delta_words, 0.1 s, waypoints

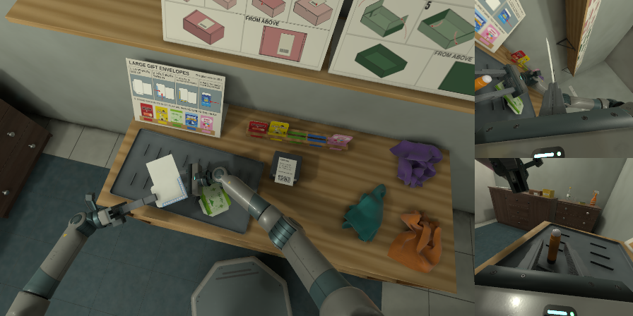R -302 1080 293, -96 26 -5, -5 0 100, 55. L -283 906 196, 93 -11 35, 2 -94 -35, 0. Base. Camera 1131, 1 93 36, 100 -1 0

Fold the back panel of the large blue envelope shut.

R right 47 up 27 tipaway 0 L right 1 tipaway 0 B500500500
